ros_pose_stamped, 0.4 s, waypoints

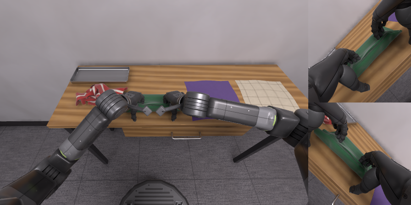R 442 -70 868, 7 6 -100, 96 28 9, 80, tips 15 -1 124, 21 94 125, 5 94 126, -13 95 122, -27 94 107. L 442 71 867, 7 -6 -100, -96 27 -8, 80, tips 15 1 124, 21 -94 126, 4 -94 125, -13 -95 122, -28 -94 107. Base. Head 0 50. Camera 87 0 1379, 61 0 -79, 0 -100 0
right_pose: {position: {x: 0.4423, y: -0.0695, z: 0.8680}, orientation: {x: 0.600, y: 0.799, z: 0.045, w: 0.013}}
right_gripper: {position: 0.0802}
right_thumb: {thumb_x: 0.0149, thumb_y: -0.0009, thumb_z: 0.1245}
right_index: {index_x: 0.0209, index_y: 0.0942, index_z: 0.1251}
right_middle: {middle_x: 0.0045, middle_y: 0.0944, middle_z: 0.1256}
right_ring: {ring_x: -0.0128, ring_y: 0.0948, ring_z: 0.1219}
right_little: {little_x: -0.0274, little_y: 0.0939, little_z: 0.1074}
left_pose: {position: {x: 0.4418, y: 0.0714, z: 0.8673}, orientation: {x: -0.604, y: 0.796, z: -0.044, w: 0.011}}
left_gripper: {position: 0.0804}
left_thumb: {thumb_x: 0.0147, thumb_y: 0.0013, thumb_z: 0.1244}
left_index: {index_x: 0.0209, index_y: -0.0938, index_z: 0.1257}
left_middle: {middle_x: 0.0042, middle_y: -0.0943, middle_z: 0.1250}
left_ring: {ring_x: -0.0126, ring_y: -0.0949, ring_z: 0.1220}
left_little: {little_x: -0.0276, little_y: -0.0944, little_z: 0.1073}
base: {forward: 0.0000, left: 0.0000, turn_left: 0.000}
head: {pan: 0.000, tilt: 0.872}

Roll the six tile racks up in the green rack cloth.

right_pose: {position: {x: 0.4460, y: -0.0701, z: 0.8661}, orientation: {x: 0.600, y: 0.799, z: 0.048, w: 0.010}}
right_gripper: {position: 0.0803}
right_thumb: {thumb_x: 0.0150, thumb_y: -0.0004, thumb_z: 0.1245}
right_index: {index_x: 0.0217, index_y: 0.0935, index_z: 0.1257}
right_middle: {middle_x: 0.0046, middle_y: 0.0943, middle_z: 0.1256}
right_ring: {ring_x: -0.0128, ring_y: 0.0943, ring_z: 0.1219}
right_little: {little_x: -0.0280, little_y: 0.0954, little_z: 0.1067}
left_pose: {position: {x: 0.4460, y: 0.0712, z: 0.8653}, orientation: {x: -0.604, y: 0.795, z: -0.048, w: 0.015}}
left_gripper: {position: 0.0803}
left_thumb: {thumb_x: 0.0147, thumb_y: 0.0012, thumb_z: 0.1244}
left_index: {index_x: 0.0209, index_y: -0.0931, index_z: 0.1261}
left_middle: {middle_x: 0.0045, middle_y: -0.0931, middle_z: 0.1247}
left_ring: {ring_x: -0.0126, ring_y: -0.0950, ring_z: 0.1220}
left_little: {little_x: -0.0278, little_y: -0.0954, little_z: 0.1072}
base: {forward: 0.0009, left: -0.0001, turn_left: 0.000}
